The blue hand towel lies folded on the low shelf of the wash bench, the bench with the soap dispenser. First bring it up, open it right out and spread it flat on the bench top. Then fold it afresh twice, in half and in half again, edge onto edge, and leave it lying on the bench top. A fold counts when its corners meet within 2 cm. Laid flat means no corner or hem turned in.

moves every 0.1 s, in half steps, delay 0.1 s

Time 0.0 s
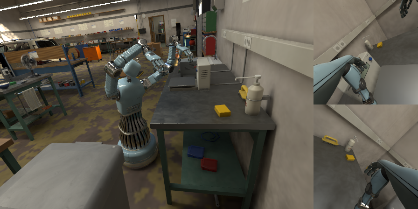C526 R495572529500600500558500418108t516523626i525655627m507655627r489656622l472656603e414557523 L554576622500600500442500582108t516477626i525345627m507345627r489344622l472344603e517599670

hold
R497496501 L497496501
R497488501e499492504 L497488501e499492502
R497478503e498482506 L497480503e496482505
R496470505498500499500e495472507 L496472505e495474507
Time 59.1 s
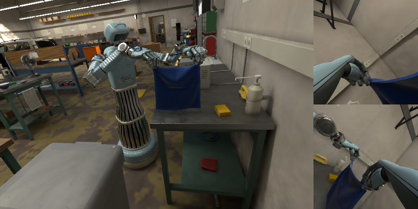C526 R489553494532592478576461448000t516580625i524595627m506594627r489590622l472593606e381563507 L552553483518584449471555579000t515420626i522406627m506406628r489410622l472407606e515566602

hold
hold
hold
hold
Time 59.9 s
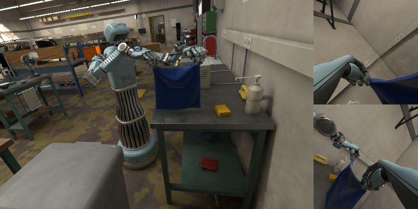C526 R489553494532592478576461448000t516580625i524595627m506594627r489590622l472593606e381563507 L552553483518584449471555579000t515420626i522406627m506406628r489410622l472407606e515566602

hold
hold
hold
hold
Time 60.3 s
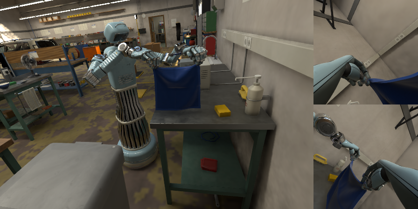C526 R489553494532592478576461448000t516580625i524595627m506594627r489590622l472593606e381563507 L552553483518584449471555579000t515420626i522406627m506406628r489410622l472407606e515566602

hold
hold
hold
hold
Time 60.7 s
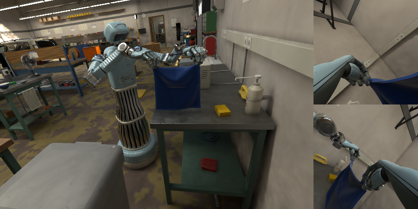C526 R489553494532592478576461448000t516580625i524595627m506594627r489590622l472593606e381563507 L552553483518584449471555579000t515420626i522406627m506406628r489410622l472407606e515566602

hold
R505512506 L509512505
R511528514501500502500 L520528513503500500500
R515544526502500503500 L527544525505500504500
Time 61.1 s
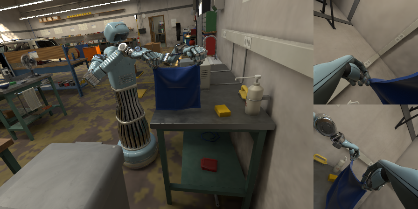C526 R490555494532592478576461447000t516580625i524595627m506594627r489590622l472593606e382565508 L553555483518584449471554579000t515420626i522406627m506406628r489410622l472407606e515567603

R516552538502500503500 L527552535507500502500
R515560549504500505500 L519558548510500503500
R514562557505500506500 L513562556511500504500
R512564561506502508500 L512562559514498505500
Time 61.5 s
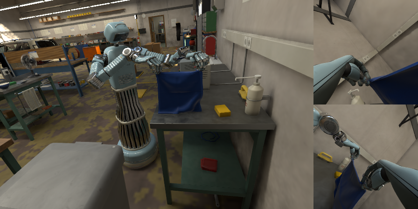C526 R493566502529593480577464447000t516580625i524595627m506594627r489590622l472593606e385570509 L557566490517587453470550582000t515420626i522406627m506406628r489410622l472407606e517571609

R512564561506504511500 L511564560515496506500
R511564560507504512500e536522518 L510564558516496508500
R511564560509504511500e536522520 L511564557518496507500
R511562557507504510500e535526523 L510562555516496505500
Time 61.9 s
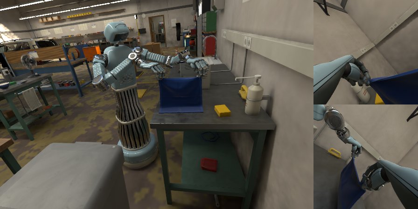C526 R496582517521596484577474443000t516580625i524595627m506594627r489590622l472593606e394578515 L560582505514592464465538586000t515420626i522406627m506406628r489410622l472407606e519576623

R510560555506506508500e534528527 L509562554515496506500
R509560551506506508500e531526527 L509560548513496507500
R509556548506504508500 L509554544512496506500
R509556544506504508500 L507556542512496506500
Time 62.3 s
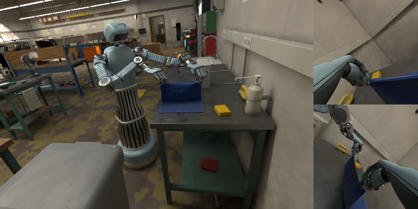C526 R498594527516598488576480439000t516580625i524595627m506594627r489590622l472593606e400582519 L562594516511596474462529588000t515420626i522406627m506406628r489410622l472407606e520579630

R509554544506504508500 L507554542512496506500
R509554544505504506500 L509554544512496506500
R509552544505504506500 L507552542511498504500
R506548541505504506500 L506548538511498504500
